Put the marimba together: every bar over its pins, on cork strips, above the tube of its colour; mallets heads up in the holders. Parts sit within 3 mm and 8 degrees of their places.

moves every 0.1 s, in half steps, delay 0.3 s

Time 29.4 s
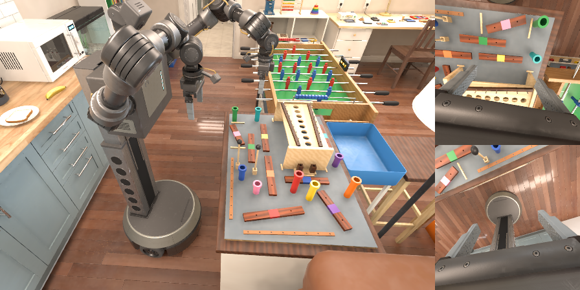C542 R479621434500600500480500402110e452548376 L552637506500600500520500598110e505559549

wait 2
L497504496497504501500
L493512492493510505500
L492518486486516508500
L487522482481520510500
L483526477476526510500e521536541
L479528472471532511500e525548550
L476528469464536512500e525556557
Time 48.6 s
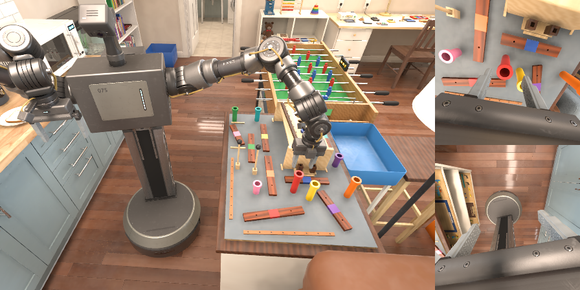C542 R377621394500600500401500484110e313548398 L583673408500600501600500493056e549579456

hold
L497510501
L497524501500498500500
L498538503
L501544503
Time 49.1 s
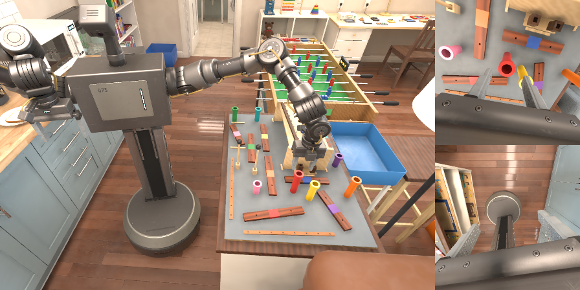C542 R377621394500600500401500484110e313548398 L583673407500600500600500493056e549579456

L500538500
L500524500
L498512499
hold
hold
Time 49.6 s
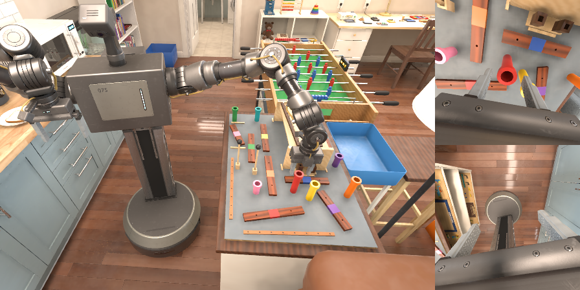C542 R377621394500600500401500484110e313548398 L583682407500600500600500494056e551584455

L499498502500500500475
hold
hold
L500500500
hold
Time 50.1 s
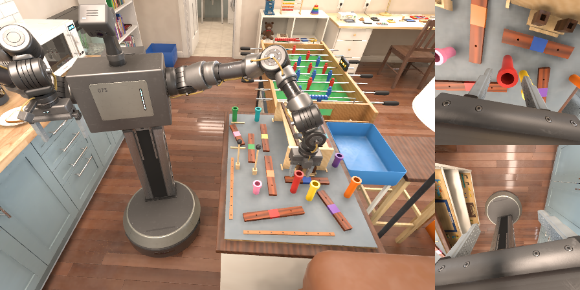C542 R377621394500600500401500484110e313548398 L582683407500600500600500494049e551585455

hold
L500498500498500499493
L500486500498500499504
L500470500500500500500
L500444500
L500422500
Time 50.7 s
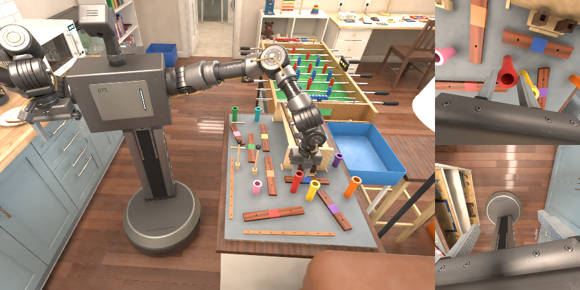C542 R377621394500600500401500484110e313548398 L582683407500600500600500494037e551585456

L498402499
L498392503
L501388514
L506394531
L512412557
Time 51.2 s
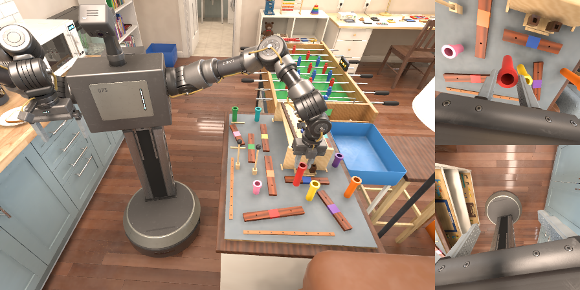C542 R377621394500600500401500484110e313548398 L583668407500600500600500494037e549577457

L518434583e488460559
L522462601e497474576
L524482609e497480580
L524494614e495484579
L522496613e492488576
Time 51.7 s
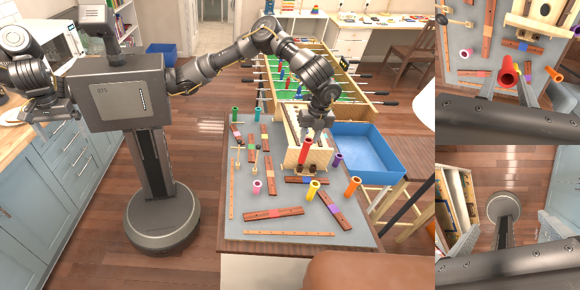C542 R377621394500600500401500484110e313548397 L586642420500600499600500494037e543562470

L522494613
L522494613
L524494614
L523496611
L523494611
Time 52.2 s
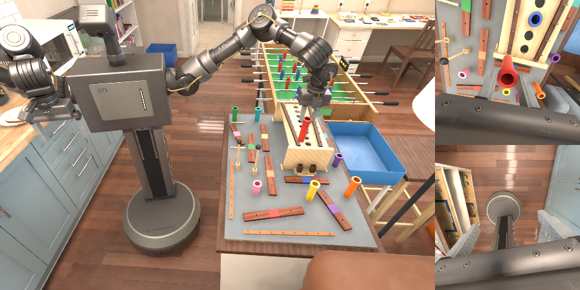C542 R377621394500600500401500484110e313548398 L592640449500600499600500494037e542560491

L525494612
L524492614
L522494613
L522494613
L523494611
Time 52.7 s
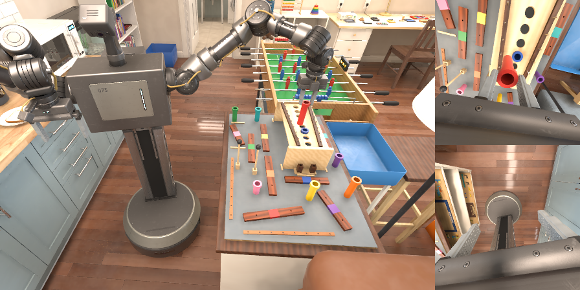C542 R377621394500600500401500484110e313548398 L598639475500600499600500494037e540560502

L525494612
L525494612
L523496611
L523504607
L518534579
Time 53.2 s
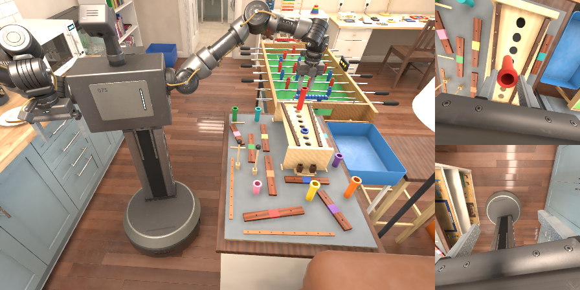C542 R377621394500600500401500484110e313548398 L604638507500600499600500494037e539563509

L510564547
L505566519
L502546505
L498522499
hold
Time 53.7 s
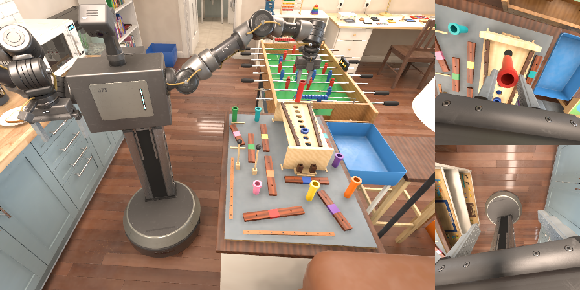C542 R377621394500600500401500484110e313548398 L609644527500600499600500494037e543570512

hold
hold
hold
L500504500
L499510502
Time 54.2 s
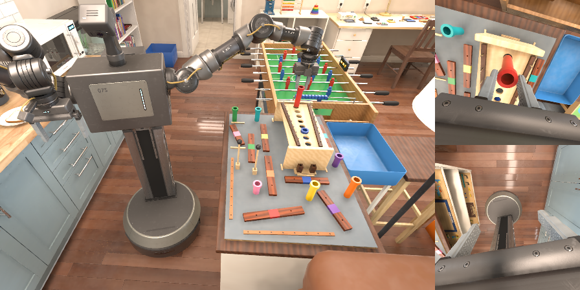C542 R377621394500600500401500484110e313548398 L609650527500600500600500494037e544573515

L499512502
L499514502
L500522500
L500532500
L500546500
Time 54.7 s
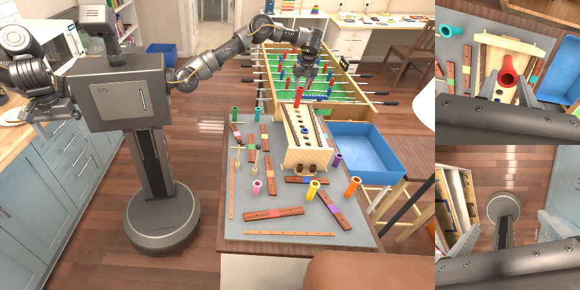C542 R377621394500600500401500484110e313548398 L609653528500600500600500494037e544575516

L500558500
L500564500
L500564500
L498562499
L498556499
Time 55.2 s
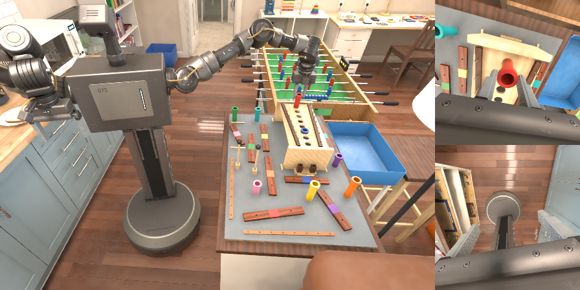C542 R377621394500600500401500484110e313548398 L609663528500600500600500494037e545580519

L500540500
L500526500
L500512500
hold
hold
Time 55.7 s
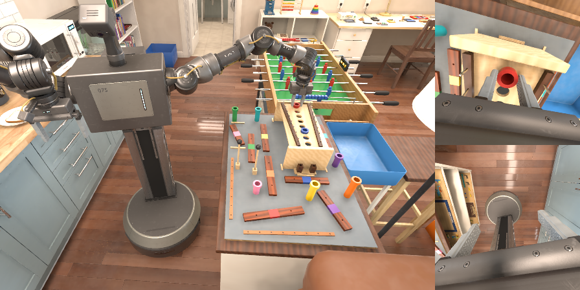C542 R377621394500600500401500484110e313548398 L609678528500600500600500494037e547589522

hold
hold
L500500500500500500510
hold
hold
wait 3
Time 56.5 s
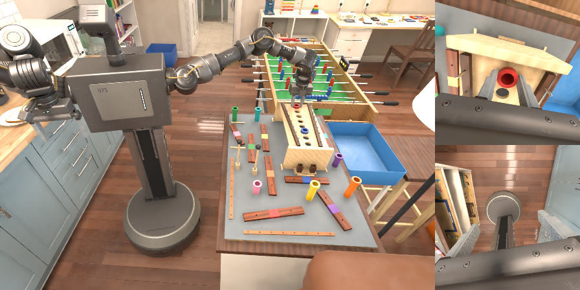C542 R377621394500600500401500484110e313548398 L609678528500600500600500494039e547589522

L499492502
L499478502
L500476500e495476493
L500486500e494468485
Le497468480
Le498470478
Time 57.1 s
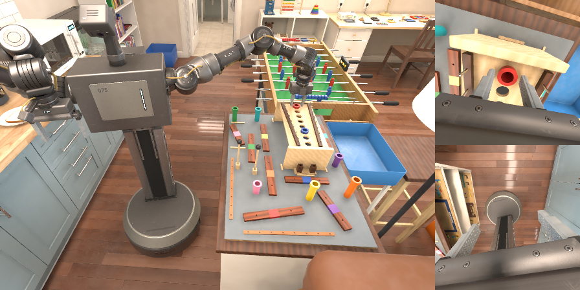C542 R377621394500600500401500484110e313548398 L609676528500600500600500494047e547588522

Le498472478
Le499474477
Le500478475
Le501482473
Le502486471
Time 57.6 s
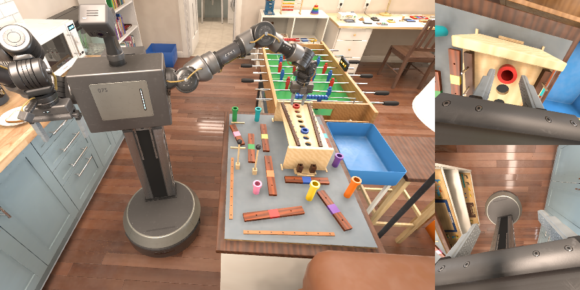C542 R377621394500600500401500484110e313548398 L609675528500600500600500494047e546580517

Le504490472
Le508496473
Le509500471
L498494499500500500509e507498474
L496466500e494480483
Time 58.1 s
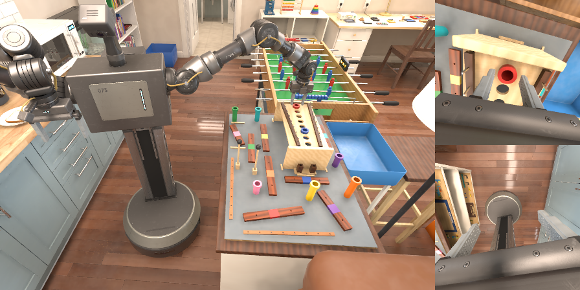C542 R377621394500600500401500484110e313548398 L609675528500600500600500494047e547576510

L485438503e480456491
L450444511e467436493
L414468519e460430494
L394490521
L392500522
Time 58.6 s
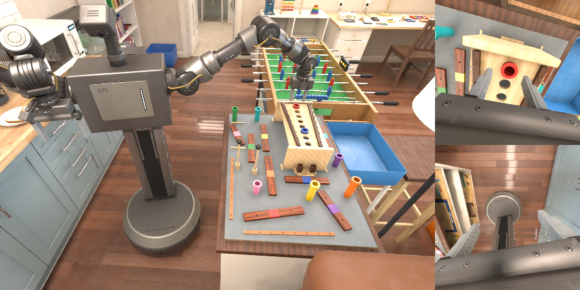C542 R377621394500600500401500484110e313548398 L605666529500600500600500494056e545568504

L389504523
L392504522499502502500
L393512523e473470499
L397526521e485484503
L418550516e504508514
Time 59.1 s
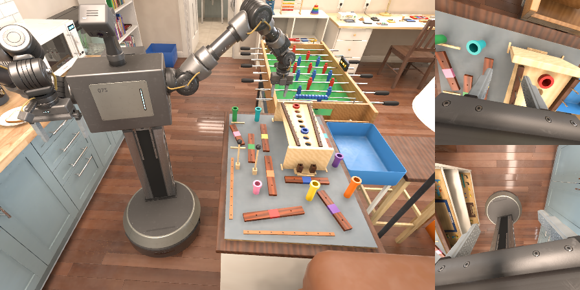C542 R377621394500600500401500484110e314548398 L580666534500600500600500494056e536556503

L446568511e520530522
L474564506
L492546502
L497522501
hold
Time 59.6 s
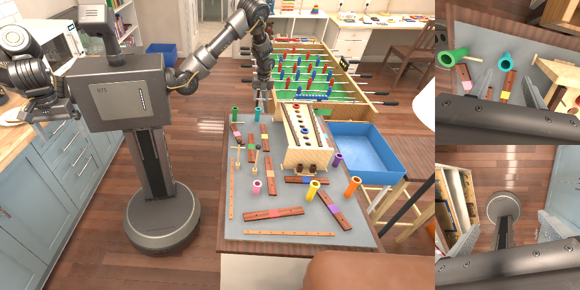C542 R377621394500600500401500484110e313548398 L559678538500600500600500494056e536557507

hold
L500500500
hold
L502508501
L500520500
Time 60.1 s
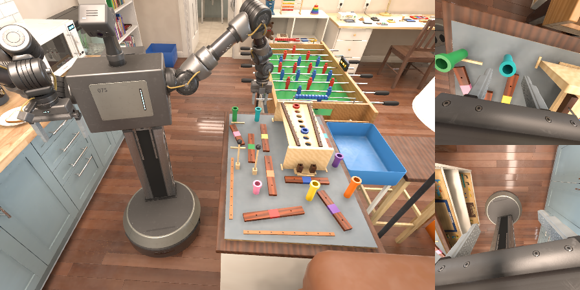C542 R377621394500600500401500484110e313548398 L559681538500600500600500494056e537559508

L498532499501500498500
L500542500
L500540500
L500532500
L499518502
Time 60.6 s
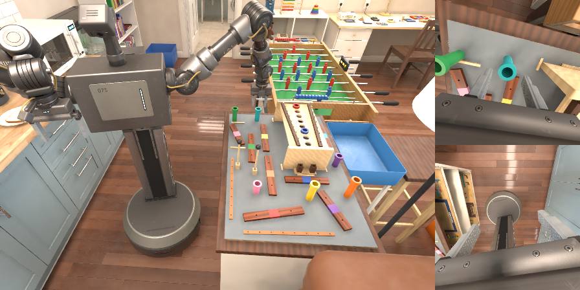C542 R377621394500600500401500484110e313548398 L559687538500600500600500494056e540563509

hold
hold
L498500499500500500475
L500500500
hold
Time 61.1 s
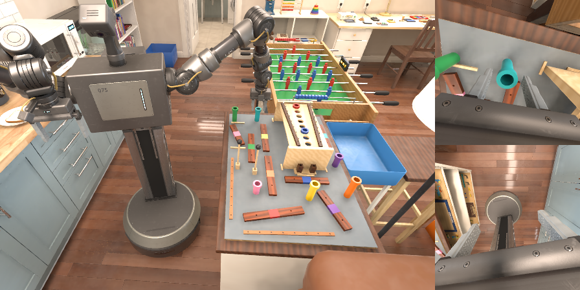C542 R377621394500600500401500484110e313548398 L559691539500600500600500494056e541566511

hold
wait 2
L500498500500500500493
L500486500500500500504
L500470500
L498446499
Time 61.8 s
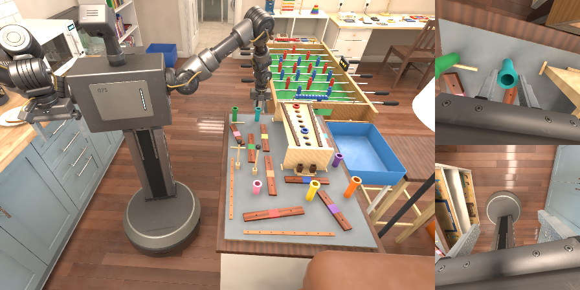C542 R377621394500600500401500484110e313548398 L559691539500600500600500494037e541566511

L499426497
L504406493
L510398485
L530406466e465446451
L548422447
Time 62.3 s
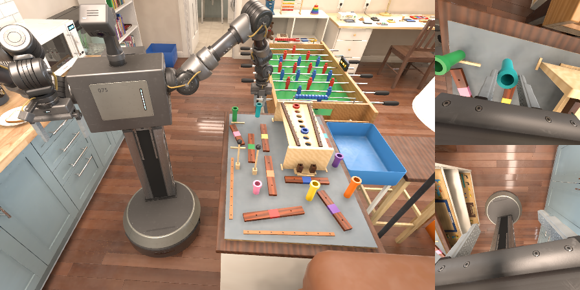C542 R377621394500600500401500484110e314548398 L559679538500600500600500494037e534555507

L562440429
L568450423
L569456422
L568456423
L568456423
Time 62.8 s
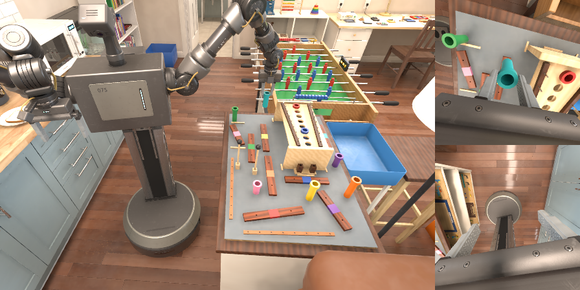C542 R377621394500600500401500484110e313548398 L570658526500600501600500494037e528545494

L569456422
L569458422e510508469
L569458422
L569458422
L568464423
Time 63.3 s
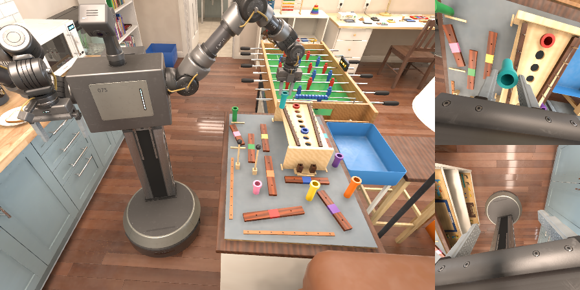C542 R377621394500600500401500484110e313548398 L587647506500600501600500494037e529545485

L559498430
L550538443
L530574466
L513588489
L500574500
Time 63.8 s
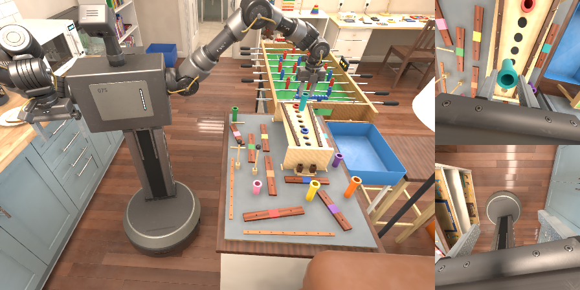C542 R377621394500600500401500484110e313548398 L602640488500600501600500494037e534550481

L496548503e517522494
L497520501
hold
hold
hold
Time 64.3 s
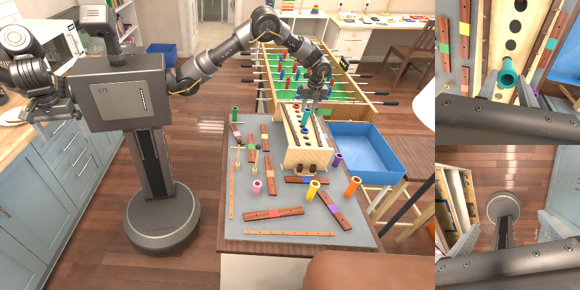C542 R377621394500600500401500484110e313548398 L606658484500600500600500494037e542560478

hold
L499504502
L499508502
L500512500
L500514500
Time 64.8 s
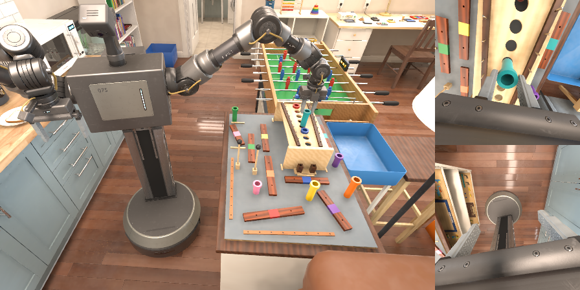C542 R377621394500600500401500484110e313548398 L606659484500600500600500494037e542560478

L500520500
L499528502
L500542500
L500554500
L499560502
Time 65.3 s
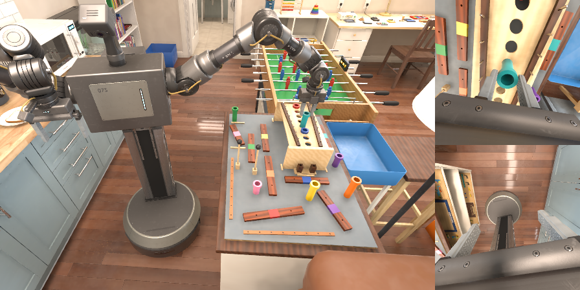C542 R377621394500600500401500484110e313548398 L606663484500600500600500494037e543561478

L499554502
L500542500
L500526500
L498510499
L498502499
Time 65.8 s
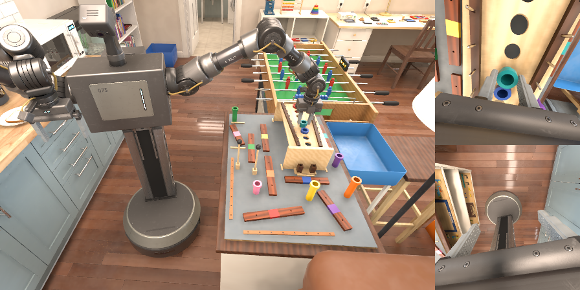C542 R377621394500600500401500484110e313548398 L606677484500600500600500494037e549570479

hold
hold
L500500500500500500510
hold
hold
hold
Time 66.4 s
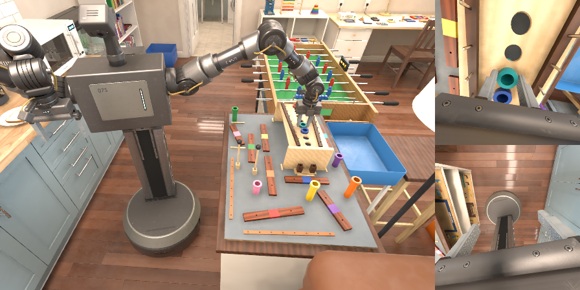C542 R377621394500600500401500484110e313548398 L606679484500600500600500494037e549571479

L499492502
L499480502
L500458500500500500509e487478495
L500434500e479464493
L499420486e474456490
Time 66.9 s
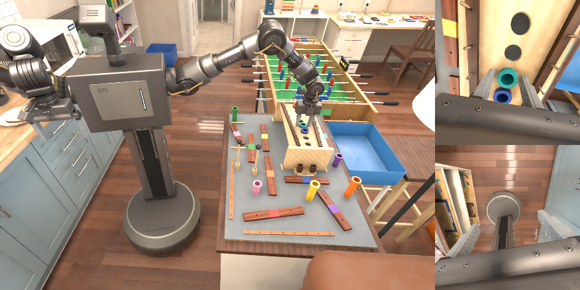C542 R377621394500600500401500484110e313548398 L606677484500600500600500494047e549570479

L495420460e471456482
L492448432e476470469
L491486408e489490455
L490516394e498506446
L490526389e501512445
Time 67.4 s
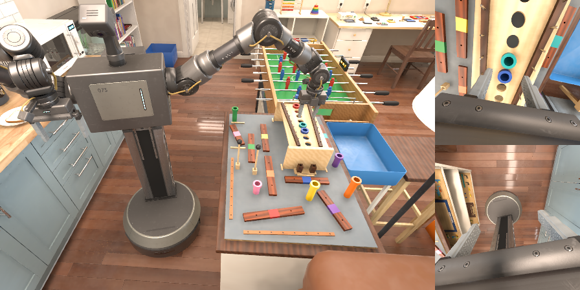C542 R377621394500600500401500484110e314548398 L605660477500600500600500494056e542560475

L490524389e502516446
L489522393e502520446
L488522395e501524445
L489522393e501526445
L490524391e501530445
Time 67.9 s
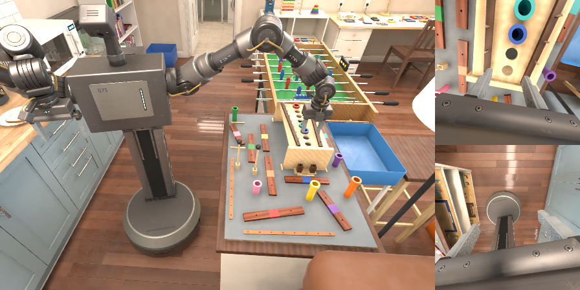C542 R377621394500600500401500484110e313548398 L603665449500600501600500494056e542563461

L490524391e501534445
L490524391e499538444
L490522391e497540443
L489522396e497544443
L492520399e497548448
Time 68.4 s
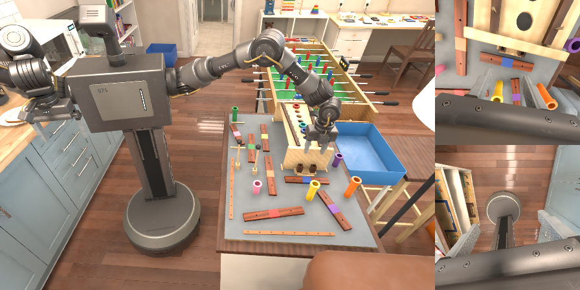C542 R377621394500600500401500484110e313548398 L600671421500600501600500494056e541571446

L493518418e497542460
L494512442e499532470
L497506469e498518483
L498502487
hold
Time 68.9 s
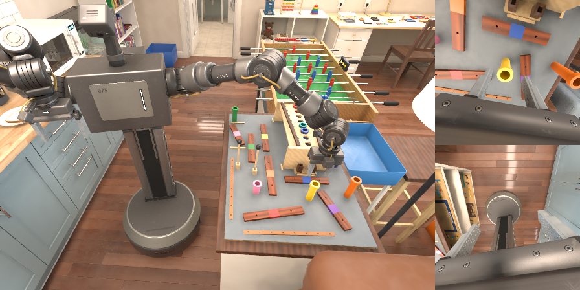C542 R377621394500600500401500484110e313548398 L597676400500600501600500494056e540581435

hold
hold
L501512503499500502500
L498526503
L498538503
L499542502
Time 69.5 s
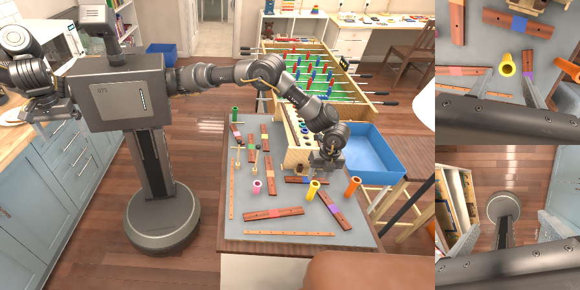C542 R377621394500600500401500484110e313548398 L597677397500600500600500494056e540583433

L502536501
L500526500
L500512500
hold
hold
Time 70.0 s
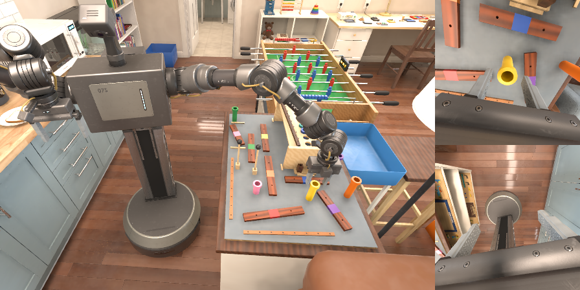C542 R377621394500600500401500484110e313548398 L597686397499600500600501494056e542589432

L498500499498500499475
hold
L500500500500500500500
hold
hold
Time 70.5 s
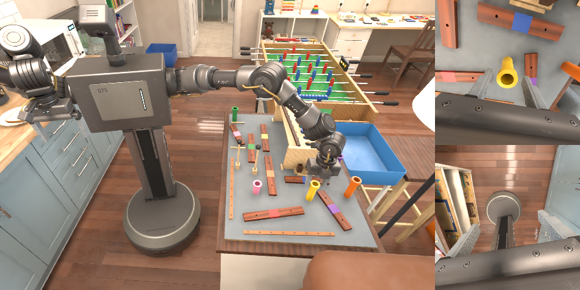C542 R377621394500600500401500484110e313548398 L597687397500600499600500494052e542589432

hold
L499496502
L499486502500500500494
L500470500
L498444499
L499420502
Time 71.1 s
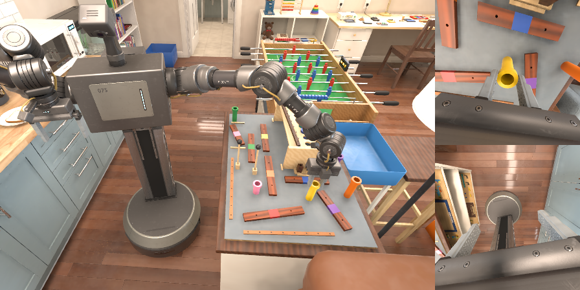C542 R377621394500600500401500484110e313548398 L597687397500600500600500494036e542589433

L500400504
L499392511
L500398532
L505412560
L509440587
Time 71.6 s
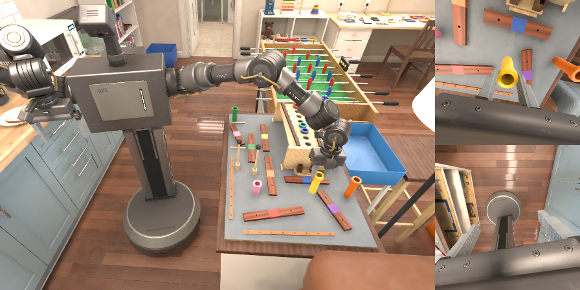C542 R377621394500600500401500484110e314548398 L597668398500600499600500494036e539576436

L510466606e493450553
L510484613e496460553
L511486616e498464554
L509488615
L509488615
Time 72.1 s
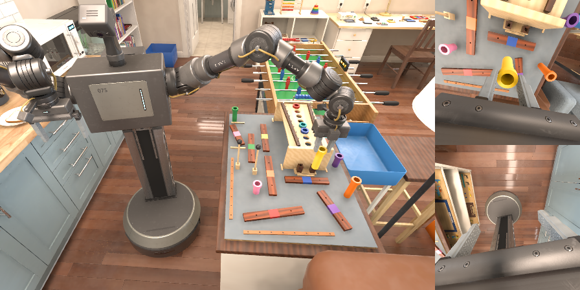C542 R377621394500600500401500484110e313548398 L599652417500600499600500494036e536561449

L509490615
L509490615
L509488615
L509488615
L509488615e502494547
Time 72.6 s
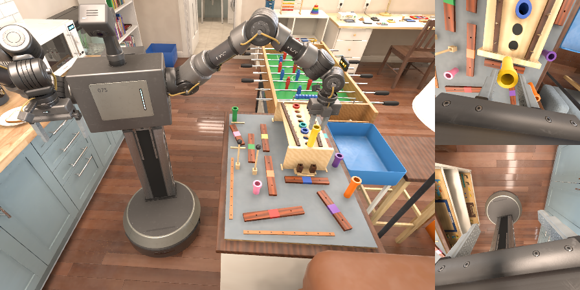C542 R377621394500600500401500484110e313548397 L602649447500600499600500494036e537555465

L509490615
L510488613
L511488616
L511488616
L509494612
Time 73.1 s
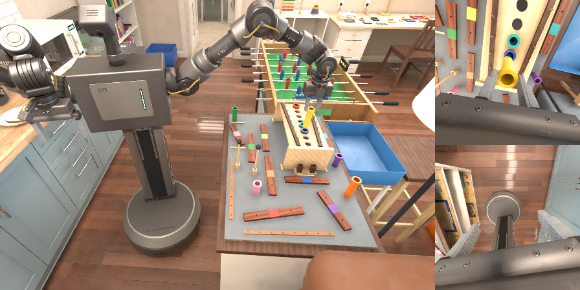C542 R377621394500600500401500484110e313548397 L605646476500600499600500494036e537553479

L507518591503500499500
L505546565
L503552531
L501542510
L500522500
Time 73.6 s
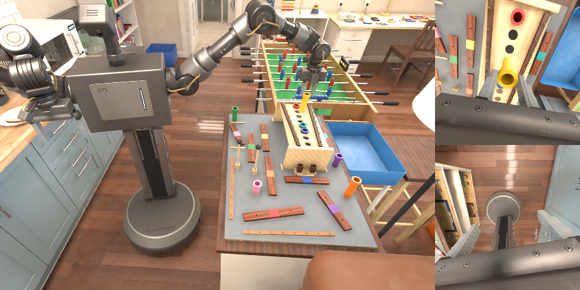C542 R377621394500600500401500484110e313548397 L607647503500600500600500494036e540557491

hold
L498498499
hold
hold
L501506498
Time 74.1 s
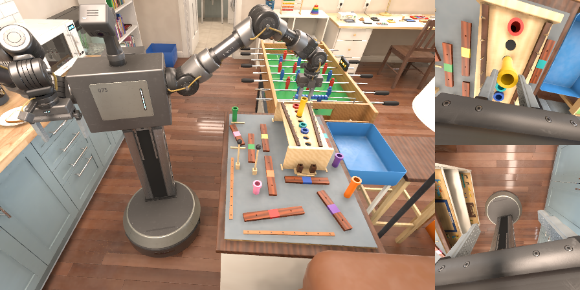C542 R377621394500600500401500484110e313548397 L608654506500600500600500494036e542560492

L499510497
L499512497
L498514499
L500526500
L499542502e514522496
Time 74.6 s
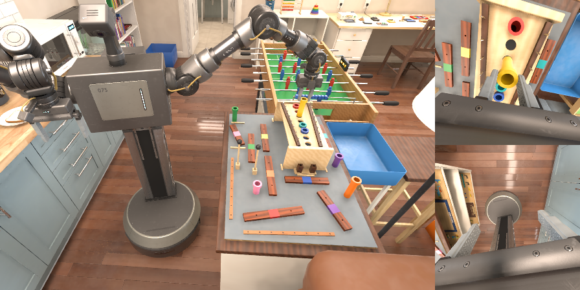C542 R377621394500600500401500484110e313548398 L608656506500600500600500494036e543561492

L500556500e518530496
L500566500e521534500
L500566500e521536503
L499562502e521536503
L499548502e515528502
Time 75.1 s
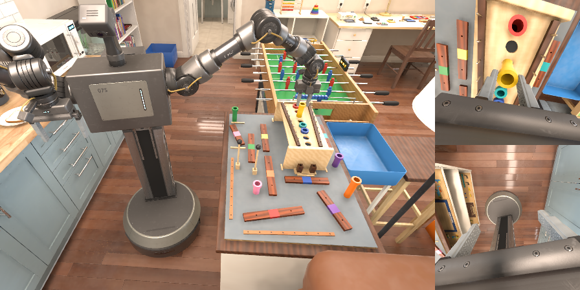C542 R377621394500600500401500484110e313548398 L608666505500600500600500494036e546567492

L500530500e509518500
L498514499e504510500
Le500502500
hold
hold
